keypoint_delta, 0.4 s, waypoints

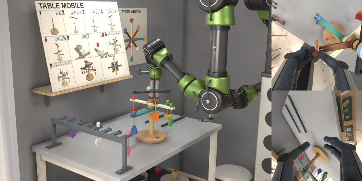R 319 535 1805, -57 72 40, 39 67 -64, 37, tips 0 -28 145, 12 27 147, -12 26 147. L 88 403 1634, 0 100 0, 16 0 99, 5, tips 0 10 145, 12 -13 146, -12 -12 146. Base. Camera 1405, 0 22 98, 100 0 0

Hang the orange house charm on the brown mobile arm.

R500500500502503497499497503t500500500i500501500m500500500 L498501500500499495502499505t500494498i500507498m500505498 B500500500
